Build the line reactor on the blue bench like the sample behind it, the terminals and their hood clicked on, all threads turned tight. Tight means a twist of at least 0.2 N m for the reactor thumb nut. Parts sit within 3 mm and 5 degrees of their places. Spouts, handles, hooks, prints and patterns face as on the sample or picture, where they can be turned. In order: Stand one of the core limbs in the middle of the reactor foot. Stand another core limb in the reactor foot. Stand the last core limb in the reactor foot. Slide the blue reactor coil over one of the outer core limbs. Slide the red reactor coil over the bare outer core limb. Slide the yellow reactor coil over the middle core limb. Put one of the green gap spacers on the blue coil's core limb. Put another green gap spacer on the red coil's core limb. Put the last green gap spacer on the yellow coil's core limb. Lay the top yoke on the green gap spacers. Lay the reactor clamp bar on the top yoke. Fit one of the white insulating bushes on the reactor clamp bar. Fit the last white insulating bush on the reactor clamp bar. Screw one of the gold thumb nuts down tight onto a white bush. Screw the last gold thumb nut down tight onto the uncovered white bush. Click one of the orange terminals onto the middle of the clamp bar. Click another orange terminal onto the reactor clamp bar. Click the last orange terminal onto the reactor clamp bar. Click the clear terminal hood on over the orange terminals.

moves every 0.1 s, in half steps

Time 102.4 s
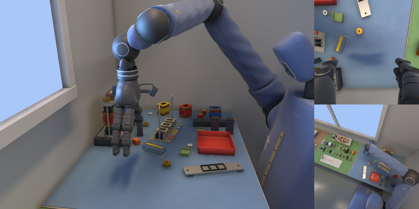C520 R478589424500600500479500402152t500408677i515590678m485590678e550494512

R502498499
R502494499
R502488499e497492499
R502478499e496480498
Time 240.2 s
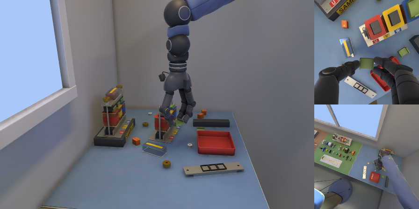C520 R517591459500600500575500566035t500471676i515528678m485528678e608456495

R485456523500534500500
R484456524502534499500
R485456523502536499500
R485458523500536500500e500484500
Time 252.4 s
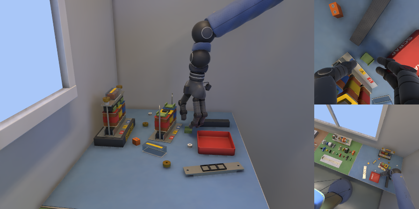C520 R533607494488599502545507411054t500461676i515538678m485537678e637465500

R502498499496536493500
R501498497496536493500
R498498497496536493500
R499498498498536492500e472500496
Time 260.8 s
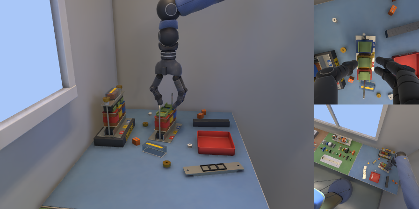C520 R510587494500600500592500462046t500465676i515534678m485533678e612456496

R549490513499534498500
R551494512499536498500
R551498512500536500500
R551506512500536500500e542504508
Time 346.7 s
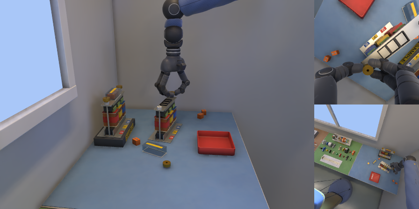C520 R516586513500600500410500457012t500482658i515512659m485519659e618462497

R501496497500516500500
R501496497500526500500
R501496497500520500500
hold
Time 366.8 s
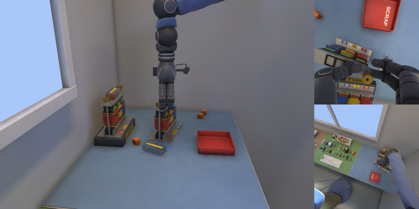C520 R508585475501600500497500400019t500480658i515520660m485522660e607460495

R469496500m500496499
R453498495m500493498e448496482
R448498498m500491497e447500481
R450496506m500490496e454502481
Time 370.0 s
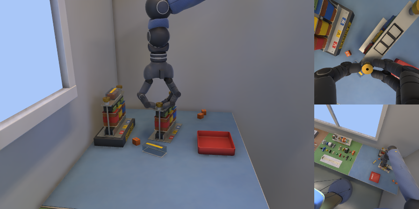C520 R501585474500600500594500535023t500477658i515522660m485522660e598451491

R502496496500406500500
R502496496500408500500
R502496496500406500500e483484491
R505496497500404500500
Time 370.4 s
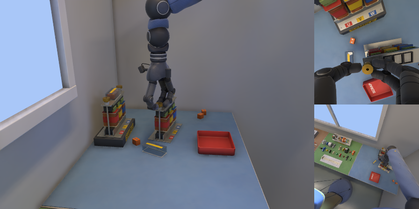C520 R501585474500600499547500588023t500477658i515522660m485522660e596447490

R503496498501426502500
R502496496501464502500
hold
hold
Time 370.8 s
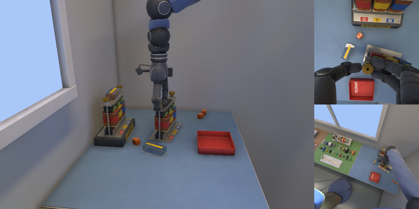C520 R501585473500600500514500599023t500477658i515522660m485522660e596445490

hold
Rt500505500i500495500m500495500
R502496499e495512499
Ri500495500m500495500e495512499
R503496498t500498500i500495500m500501500
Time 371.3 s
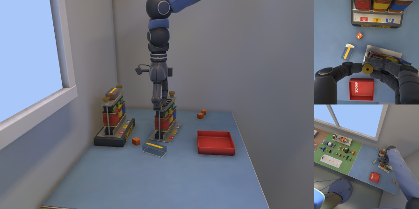C520 R501585474500600500515500599016t500480659i515518660m485518660e596446490

Rt500502498i500497499m500497499
Rt500510494i500492496m500491496
R502496496501500497500t500515492i500489494m500488494
Ri500490494
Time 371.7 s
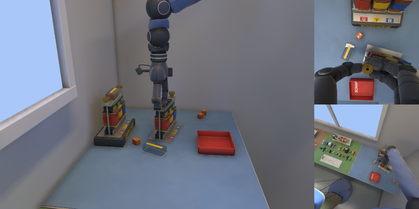C520 R501585474501600500515500599013t500481658i515516660m485516659e595446490

R501496497500500500500t500514493i500489494m500489495
R502494499501508502500i500488494
R502494499501542502500t500514492m500488494
R502494499500578500500t500517490i500487493m500487493
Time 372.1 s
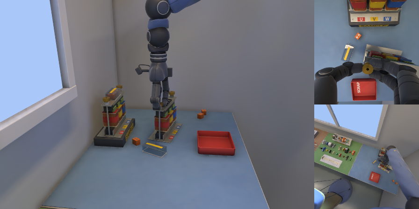C520 R501585473501600500528500596012t500481658i515516659m485516660e596447490

R500494500500592500500t500518489i500486492m500485492
R500496500500596500500t500519489i500485492m500484492
R500494500501596502500e504520502
R503494501501596502500
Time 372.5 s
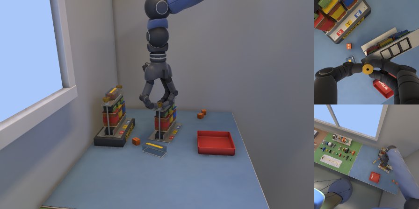C520 R501585474500600500584500554012t500482658i515516659m485516659e597451491

R503494501500596500500i500485492
R503494501500596500500e501516502
R503494501500596500500
R503494501500596500500
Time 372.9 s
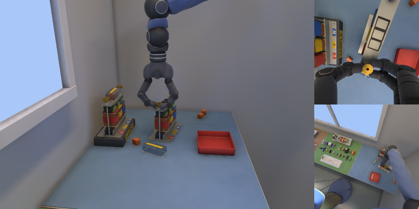C520 R501585474501600500600499493012t500482658i515515660m485516660e599455492

R503494501500596500500e501518502
R504494500500596500500
R504494500500596500500
R504494500500596500500e503516501
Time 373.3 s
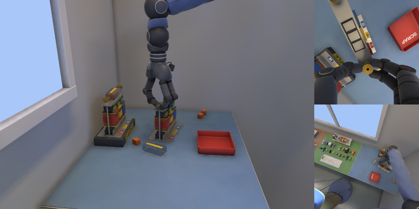C520 R501585475501600500562499422012t500482658i515516660m485516660e600458492

R503494498500596500500
R503494498502596499500
R503494498502596499500e499514498
R503494498500596500500
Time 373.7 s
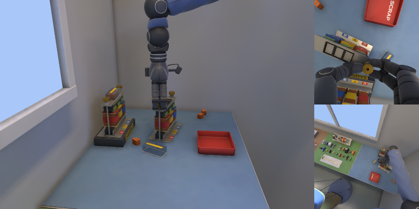C520 R501585475501600500493500400012t500482658i515516660m485516660e601461492

R503494498500596500500
R503494498500596500500e497512499
R502494496500596500500
R502494496500596500500
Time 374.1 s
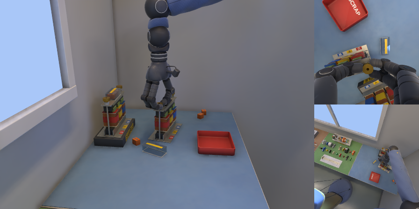C520 R502585475501600500435500424012t500482658i515516660m485516660e602464493

R502494496500596500500e502512499
R502494496500596500500
R501494497500596500500
R501494497500596500500
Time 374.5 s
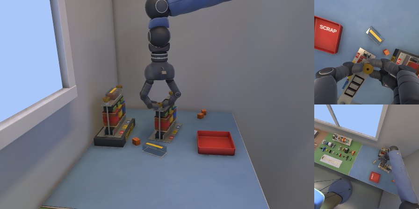C520 R502585474501600499401501487012t500482658i515516660m485516660e603467493

R501494497500598500500e495508499
R501494497500598500500
R501494497500596500500
R501494497500570500500
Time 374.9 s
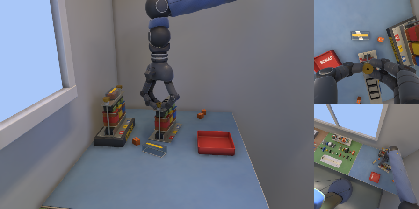C520 R502585474500600500418500557012t500482658i515516660m485516660e604469493

R502494499500532500500
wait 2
R501494497t500513492i500489494m500488494
Rt500504498i500496498m500496498
Rt500499500i500501500m500501500
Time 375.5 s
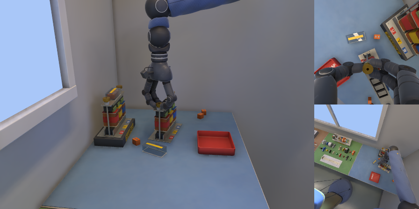C520 R502585474500600500433500574013t500481658i515516660m485516660e604470493

R502494496500492500500t500498500i500502500m500502500
R503496498500460500500t500497500i500503500m500503500
R503498501500424500500t500496499i500505499m500504499e495490499
R503496501500408500500m500504499
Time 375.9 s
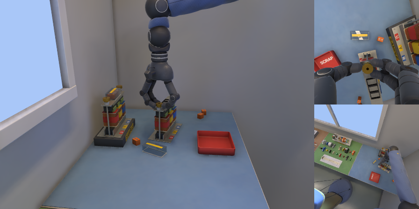C520 R502585474500600500414501551020t500477659i515520660m485520660e604468493

R502496499500404500500t500498500i500504500m500503500
R502498499500404500500t500500501i500501500
R500496500500406500500e493488497
R502496499500406500500t500501500
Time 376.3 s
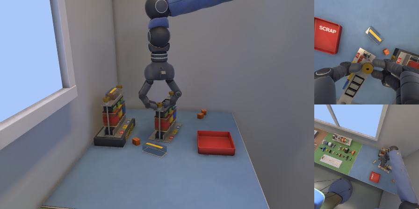C520 R502585474501600499401501489025t500476659i515523660m485522660e603466493

R502496499501404502500
R502498499501404502500e490494499
R502496499502406499500
R499494498500406500500
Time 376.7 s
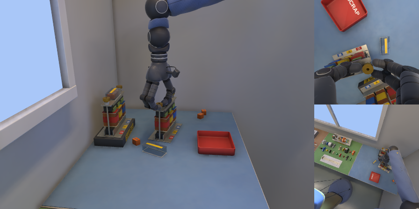C520 R502585475501600500434500425024t500476659i515523660m485522660e602463493

R499494498500404500500e491486496
R501498497500404500500
R500496496500404500500
R501496497501406502500
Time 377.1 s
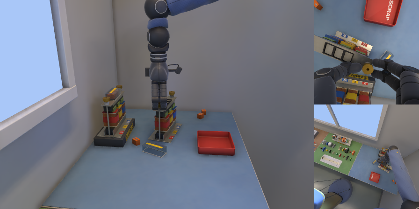C520 R501585475501600500501500400024t500476659i515523660m485522660e601461492

R501494497501406502500e490486499
R501496497500404500500
R499496494500404500500
R501498495500404500500
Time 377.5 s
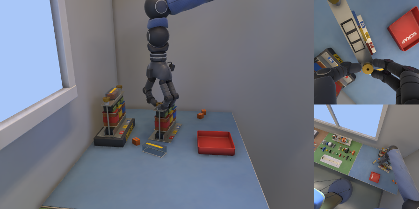C520 R501585475501600500574499433024t500476659i515523660m485522660e600458492

R500496496500404500500e489486497
R501496497501406502500
R502496496501406502500
R504496495500406500500e491486496
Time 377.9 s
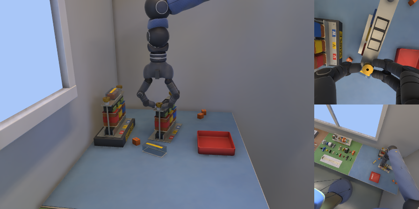C520 R501585474500600500600500500024t500476659i515523660m485522660e599454492

R501496495500404500500
R502496496500404500500
R504496495500406500500e490486494
R502494496500406500500
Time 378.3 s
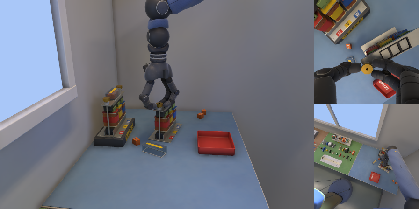C520 R501585474500600500574500567024t500476659i515523660m485522660e597450491

R502494496500404500500
R502496496500404500500e487484494
R505498497500430500500
R503496498501470502500
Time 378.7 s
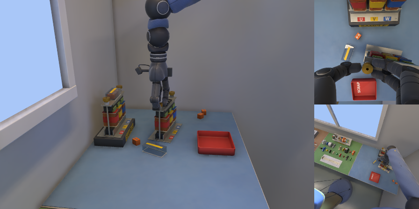C520 R501585474501600500517500598024t500476659i515523660m485522660e596446490

hold
R501496497
Rt500501500m500499500
Rt500505500i500495500m500495500
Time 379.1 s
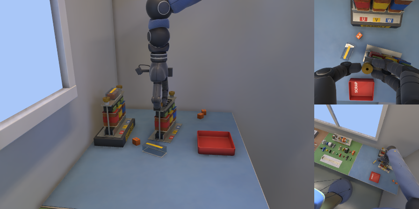C520 R501585474500600500515500599024t500476659i515523660m485522660e596447490

hold
Rt500499500i500495500m500495500
Ri500499500m500499500
Rt500507496i500495497m500494497
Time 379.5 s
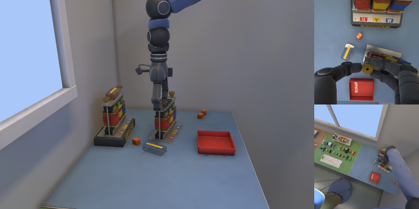C520 R501585474500600500515500599019t500477659i515518660m485518660e596447490

Rt500516492i500490495m500489494
Rt500515492i500489494m500489494
Rm500489494
Rt500515491i500488494m500487493
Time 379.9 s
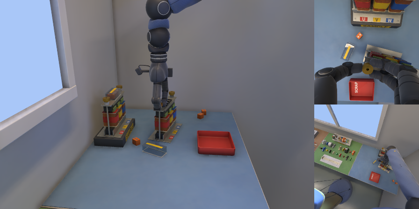C520 R501585474500600500515500599014t500481658i515516659m485517659e596447490

R501494497500526500500t500517490i500486493m500485492
R501494497499566498500
R500494500500590500500t500519489i500485493m500483492
R500494500500596500500e501518502
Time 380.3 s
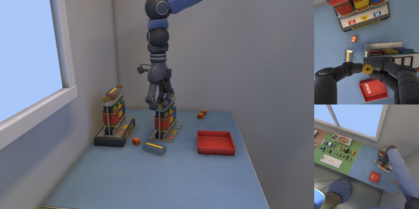C520 R501585474501600500554500584013t500481658i515516659m485516659e597450491

R502492499500596500500
R502494499500596500500
R500494500500596500500
R502494499500596500500e501516502
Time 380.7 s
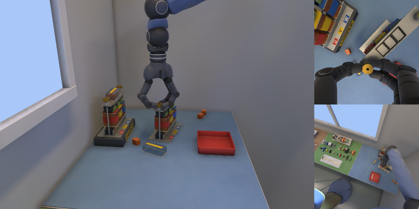C520 R501585474501600500593500535012t500481658i515516659m485516660e598453491

R502494499500596500500
R503494501500596500500
R503494501500596500500
R504494500500596500500
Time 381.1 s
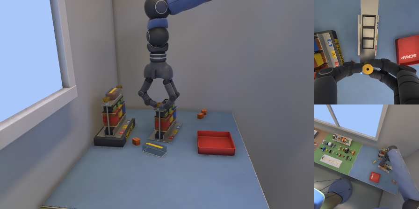C520 R501585474500600499593499464012t500481658i515516659m485516660e599457492

R503494498500596500500e498510501
R503494498502596499500
R503494498502596499500
R503494498501596502500
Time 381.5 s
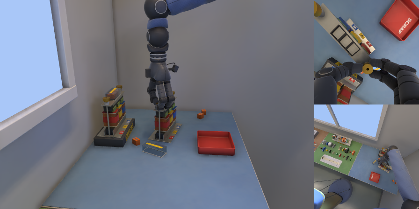C520 R501585475501600500537500407012t500481658i515516659m485516660e600460492

R503494498501598502500e501516502
R503494498500598500500
R503494498500596500500
R503494498500596500500e497512499
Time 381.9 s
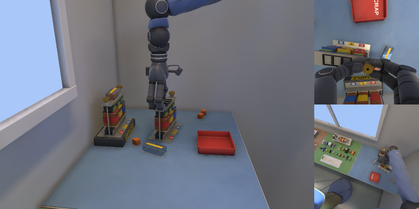C520 R501585475500600500465500406012t500481658i515516659m485516660e602463493

R502494496500596500500
R502494496500596500500
R502494496500598500500e502512499
R502494496500598500500
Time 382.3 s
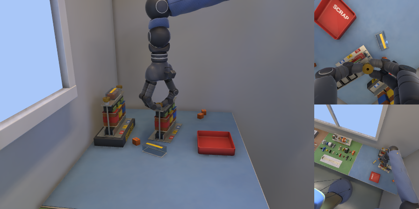C520 R502585474500600500416500446012t500481658i515516659m485516660e603465493

R502494496500596500500
R502494496500596500500
R501494497500596500500e492508498
R501494497500596500500
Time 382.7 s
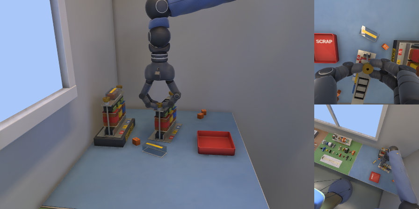C520 R502585474500600500403500525012t500481658i515516659m485516660e603467493

R500492496500598500500
R501494497500586500500
R501494497500548500500
hold
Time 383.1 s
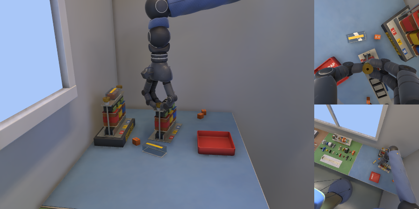C520 R502585474500600500432500573013t500481658i515516659m485516660e604470493

hold
Rt500517489i500487493m500485491
Rt500508496i500494498m500493497
Rt500499500i500500501m500500501
Rt500498500i500501500m500501500
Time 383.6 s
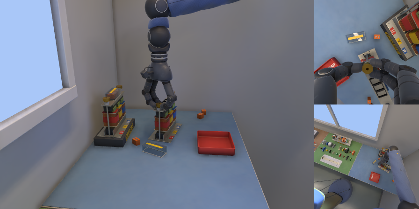C520 R502585474500600500433500574016t500479659i515517661m485517661e604470493

R502494496t500498499i500503499m500503499
Rt500497499i500504499m500504499
hold
Ri500503500
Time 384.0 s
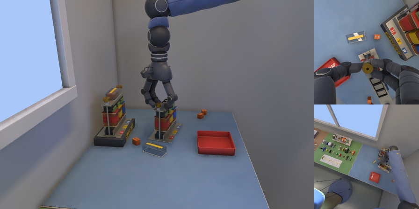C520 R502585474500600500433500574022t500476658i515520660m485521660e604470493

hold
Ri500501500
hold
R502498499500472500500t500501500
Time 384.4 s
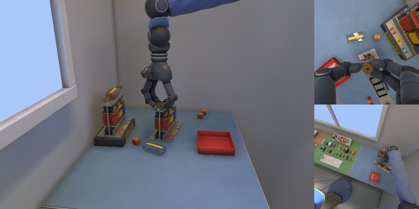C520 R502585474500600500431500572024t500476658i515522660m485522660e604470493

R502498499500432500500e489490497
R503496501500410500500
R503496501500404500500
R504498500502404499500
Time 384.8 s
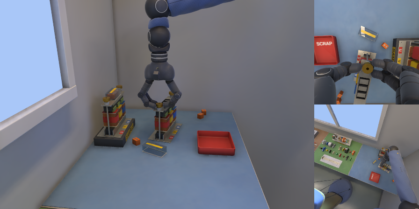C520 R502585474501600500402501521023t500477658i515522660m485522660e603467493

R502496499500404500500e492490498
R502496499500404500500t500500501
R502496499500406500500
R502496499500406500500e489490497
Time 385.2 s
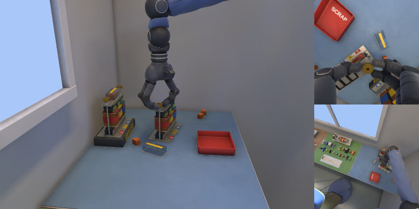C520 R502585474501600500418501443023t500477659i515522660m485522660e602465493

R500496500500404500500
R499496498501404502500
R499496498501404502500e492488498
R501496497500404500500
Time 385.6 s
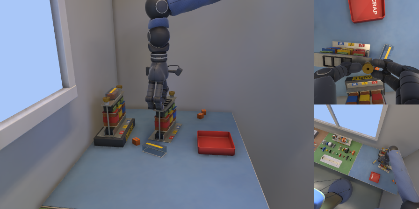C520 R501585475500600500478500402023t500477659i515522660m485522660e602462493

R501496497500404500500
R500496496500404500500
R500496496500404500500e486488497
R501496497500406500500
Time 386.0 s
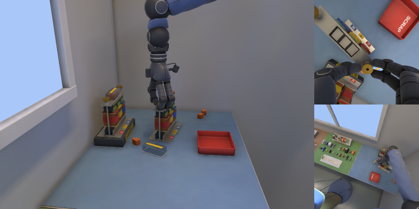C520 R501585475501600500550499413023t500477659i515522660m485522660e600459492

R500494496501406502500
R501496495501404502500
R501496497500404500500e488488495
R500496496500404500500
